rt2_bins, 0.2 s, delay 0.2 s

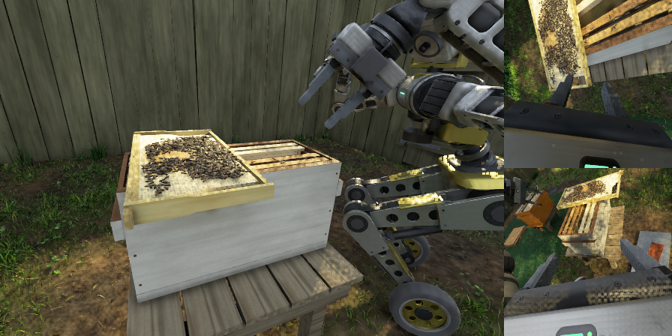R 361 -27 480, 29 82 -49, 90 -41 -16, 110. L 324 544 413, 61 3 -80, -77 -22 -60, 52. Camera 278 977 466, 33 -87 -37, -93 -37 4

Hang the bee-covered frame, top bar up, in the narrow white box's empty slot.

0 128 128 128 128 128 128 0 136 137 121 145 140 109 159
